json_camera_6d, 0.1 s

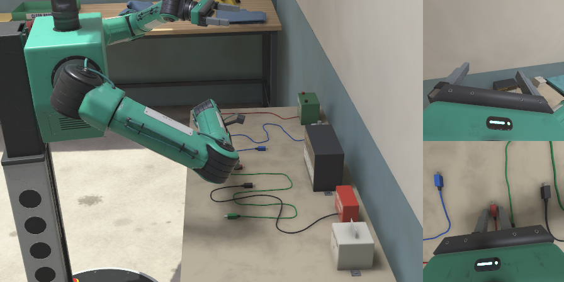R 82 72 2006, 47 78 42, 5 45 -89, 25. L 63 -410 1956, 95 17 -26, -31 54 -78, 110. Camera 993, -4 -89 -45
{"right": {"position": [0.082, 0.072, 2.006], "rotation": [0.882, -0.438, -0.175, 0.046, 0.450, -0.892], "gripper": 0.025}, "left": {"position": [0.063, -0.410, 1.956], "rotation": [-0.005, -0.827, -0.563, -0.314, 0.536, -0.784], "gripper": 0.110}}

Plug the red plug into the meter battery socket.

{"right": {"position": [0.084, 0.082, 2.011], "rotation": [0.882, -0.437, -0.175, 0.046, 0.450, -0.892], "gripper": 0.025}, "left": {"position": [0.063, -0.411, 1.956], "rotation": [-0.006, -0.826, -0.564, -0.314, 0.537, -0.783], "gripper": 0.110}}
